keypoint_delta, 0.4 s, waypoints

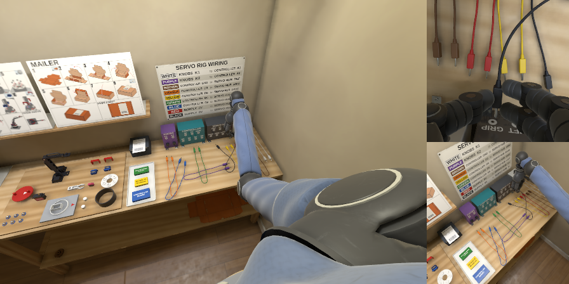R 126 835 912, -1 100 0, -95 -1 -32, 7, tips 0 -16 177, 15 14 178, -15 14 178. Base. Head -34 45. Camera 943, 0 71 70, 100 0 0

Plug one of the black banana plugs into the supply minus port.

R587500537495500496508500501t500509497i500494498m500494498 B500500500 E501500
